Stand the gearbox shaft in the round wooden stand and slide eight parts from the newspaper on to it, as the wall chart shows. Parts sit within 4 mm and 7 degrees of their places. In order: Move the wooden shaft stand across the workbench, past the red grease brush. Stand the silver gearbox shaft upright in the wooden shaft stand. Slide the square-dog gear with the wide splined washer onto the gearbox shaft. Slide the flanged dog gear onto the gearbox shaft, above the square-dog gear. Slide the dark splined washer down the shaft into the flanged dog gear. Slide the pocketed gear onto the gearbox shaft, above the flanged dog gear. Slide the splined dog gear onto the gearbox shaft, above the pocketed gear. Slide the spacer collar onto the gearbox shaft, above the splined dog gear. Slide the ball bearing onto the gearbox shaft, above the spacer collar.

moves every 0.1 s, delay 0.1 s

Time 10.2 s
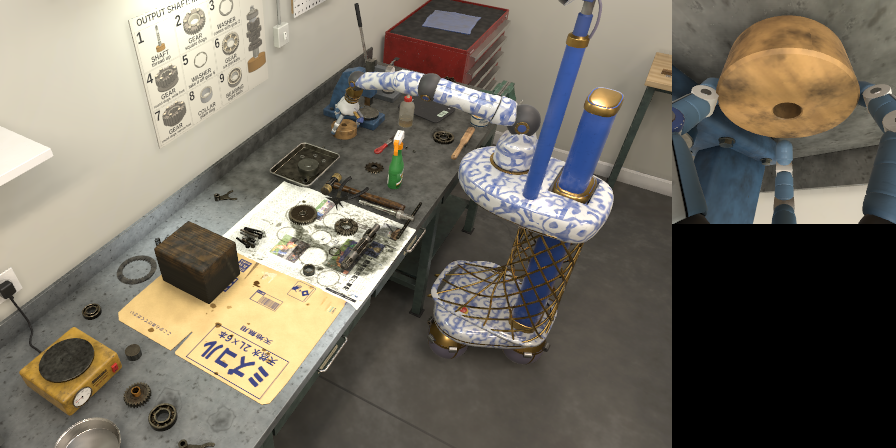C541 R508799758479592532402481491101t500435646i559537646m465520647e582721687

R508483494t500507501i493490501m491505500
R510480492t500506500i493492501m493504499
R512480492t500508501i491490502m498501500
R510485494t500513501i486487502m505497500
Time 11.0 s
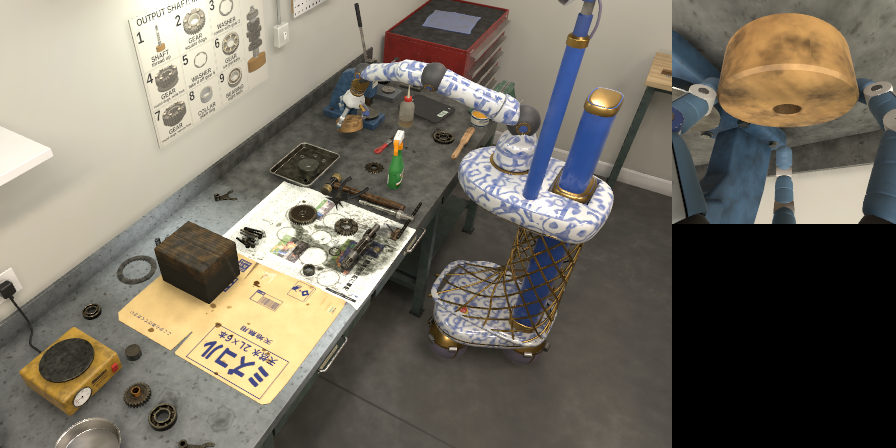C541 R513789754479592532402481491096t500436646i556539646m469518645e583709680

Rt500515500i488477501m492505502
R502498499t499510501i494482502m485509503
R509495493t499509501i496486501m485509502
R518492485t499507501i495490501m488506501
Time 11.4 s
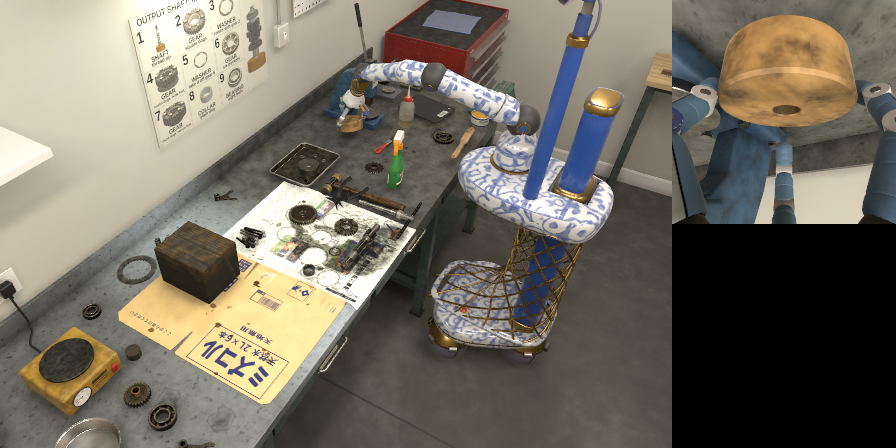C541 R513789754479592532402481491101t500435646i558537646m465520647e583708680

R528489477t500507501i494492501m492504500
R534489473
R537490472t500511501i488489502m502499500
R539492472t500516500i481485501m510494499
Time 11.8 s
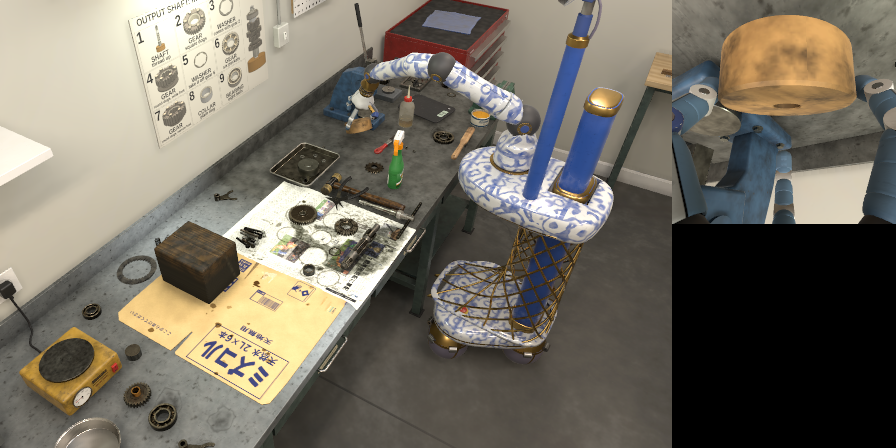C541 R525785744478592532402480491110t500435647i560535646m453527647e590690668

R540496472t500521499i472485499m520489497
R540499473t500513499i480491499m515492498e520473479
R540500473t500491500i508507499m487508500e520475481
R539500474
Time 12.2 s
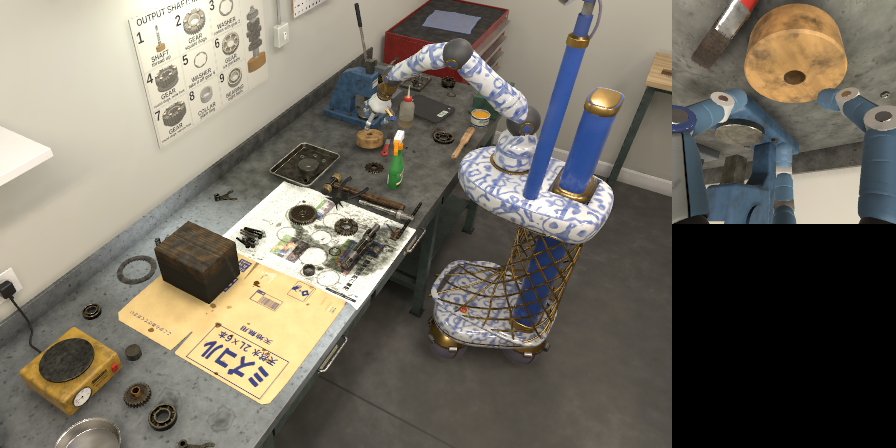C541 R540783734478592532402480491064t500456646i535520646m469518646e597679662

R526500484
hold
Ri502501500
R499501500500500499500
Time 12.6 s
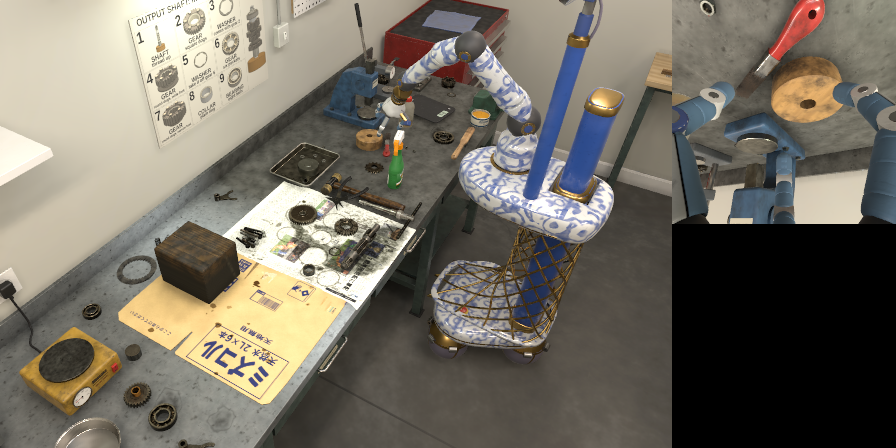C541 R551783727478592532402480491099t500442647i550529646m451529647e603673658

R500500500
hold
hold
hold
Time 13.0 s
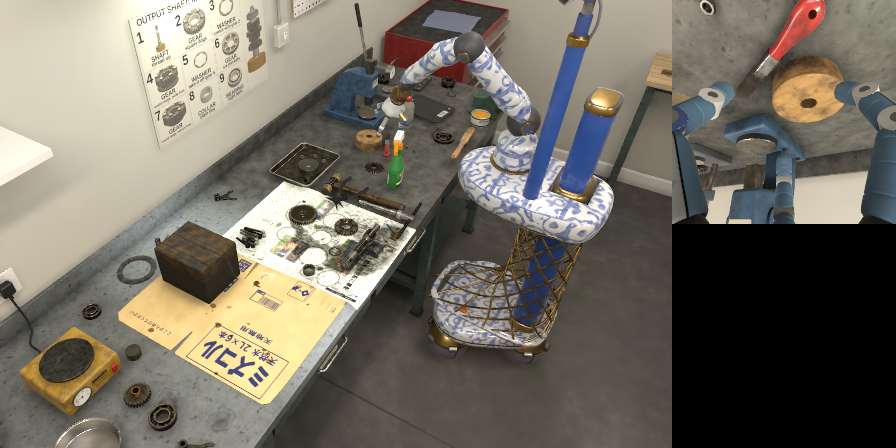C541 R550784727479592532402481491100t500442647i551529646m450529647e603673658

hold
R496502502497497498500t500495500i504502500m495503500
R491504504495495496500t500489500i509505500m490506500
R486505506493493493500t500485500i513508500m486508500
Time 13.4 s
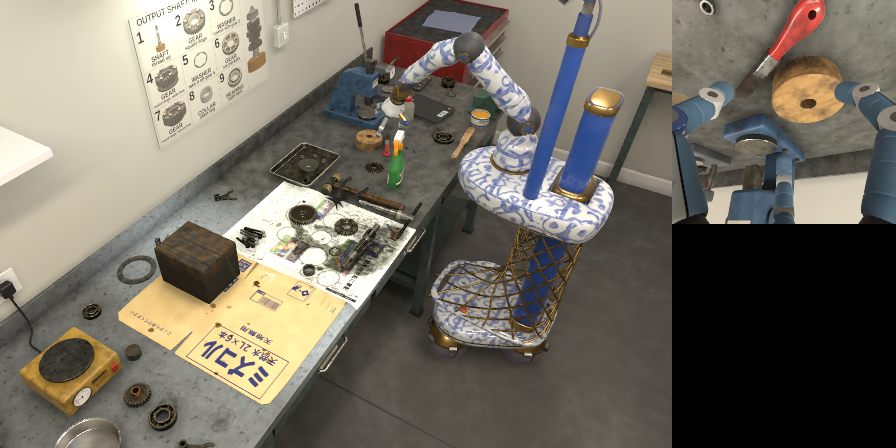C541 R550784727479593530402482490103t500441647i551530646m449530647e602673659

R483506506491491492500i511506500
R482507507490490492500t500493500
R483508508490490492500i502501500
R483508507491490492500t500499500
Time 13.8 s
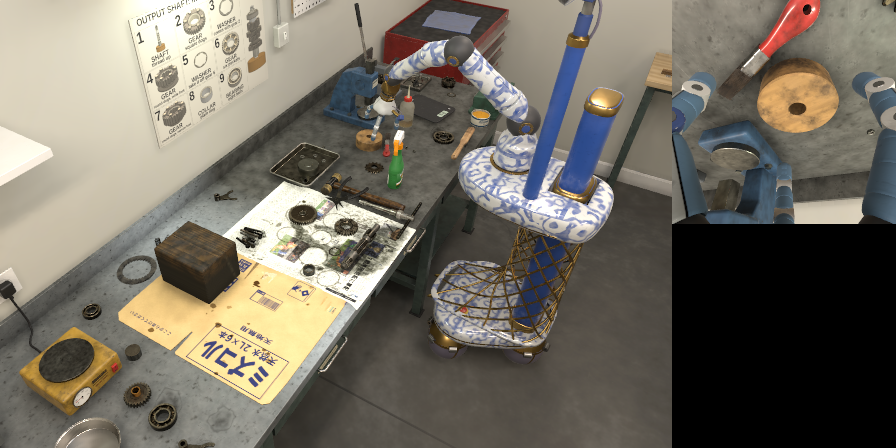C541 R543787729487598517402491480133t500425647i565537647m436537647e596681667

R483507507491490492500t500501500
R486506506492492494500t500501500
R491504505494495496500
R496502502497497498500
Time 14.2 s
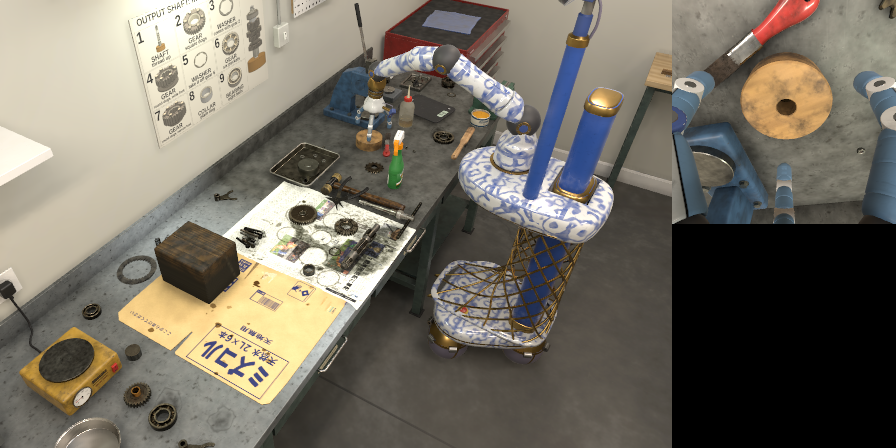C541 R537790732498600503405499468134t500425647i565537647m435537647e590692677

R498501500
R499500500500500500500
hold
hold
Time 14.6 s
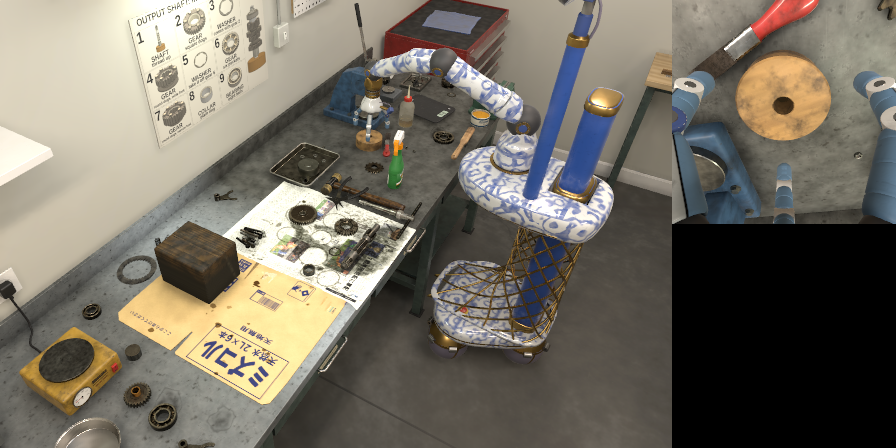C541 R536791732500600500406500465134t500425647i565537647m435537647e589696679

hold
R500512500
R499524501t500503500i498499500m502499500
R499529501t500505500i496498500m504497500
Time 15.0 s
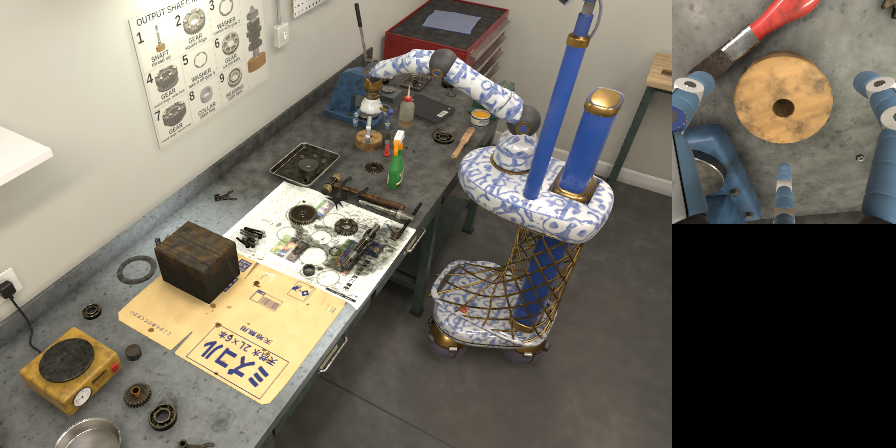C541 R536796732500600500406500466133t500426647i565537647m436537647e588698680

R499525501i496498500
R500516500t500503500i497498500m503498500
Rt500504501i492496502m507496502
Rt500499500i499499500m501500500
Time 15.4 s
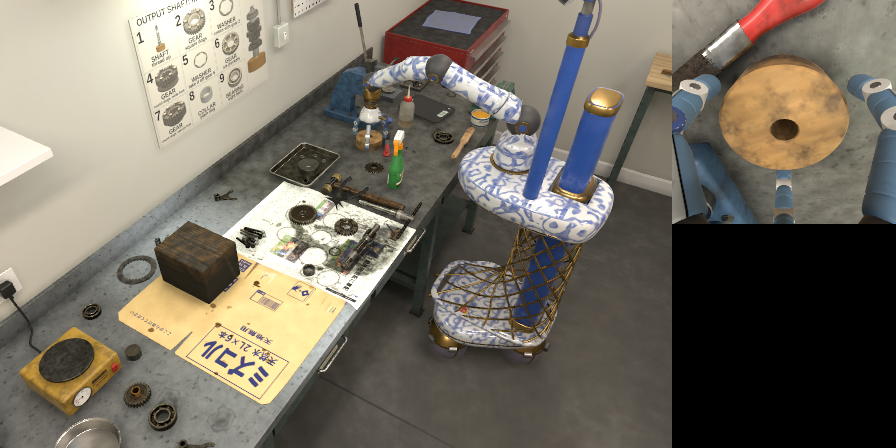C541 R535803733500600500406500466121t500431647i559534647m441534647e586702682

Rt500501500i497498500m503499500
Rt500510501i487493501m513493501
Rt500521501i474485499m526485499
Rt500529499i466481495m534480495
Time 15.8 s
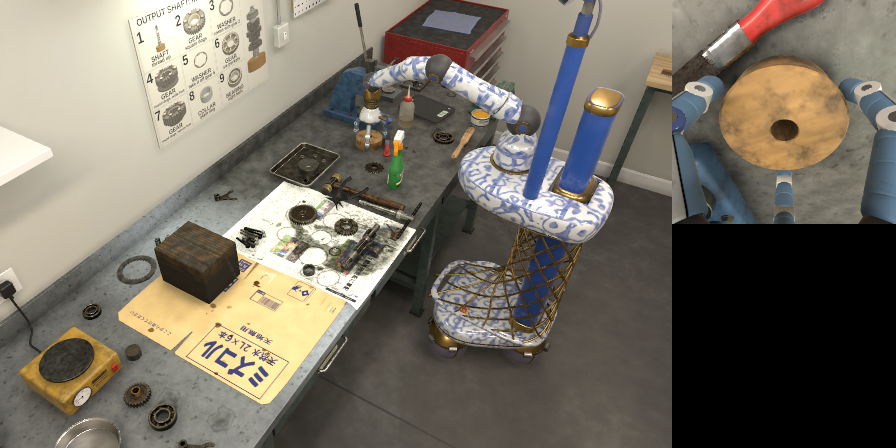C541 R535803733500600500406500466105t500438648i551529648m449529648e586702682

hold
Ri469483495
hold
hold
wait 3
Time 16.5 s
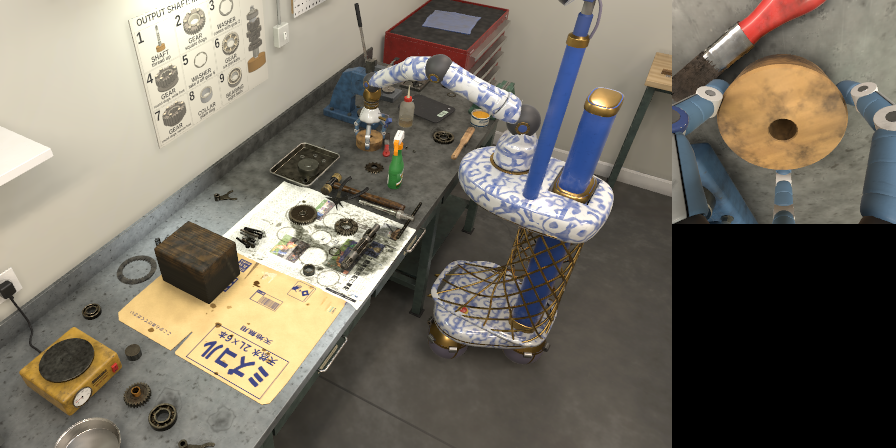C541 R535803733500600500406500466103t500439647i551529648m449529648e586702682

R500501501
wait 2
Rt500522499m532484495
hold
R500498500
R501487499
R503475498e505485492
R514471490
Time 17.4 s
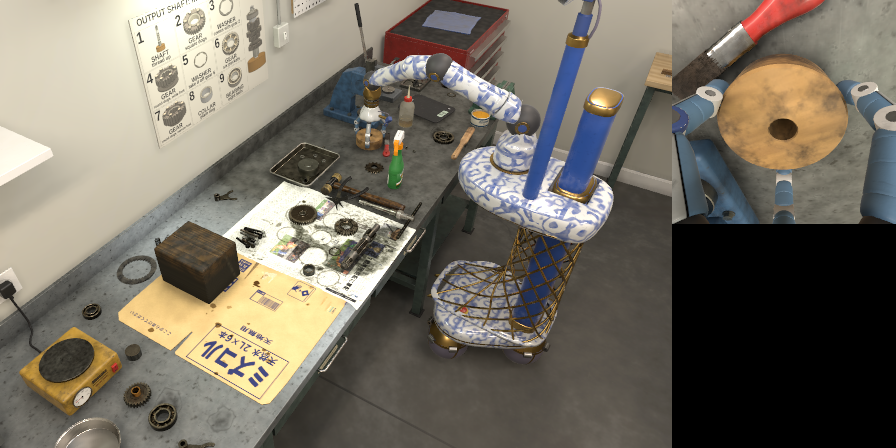C541 R535800733500600500406500466103t500439647i551529648m449529648e587701681

R526475482
R537485476
R542494473
R544499471
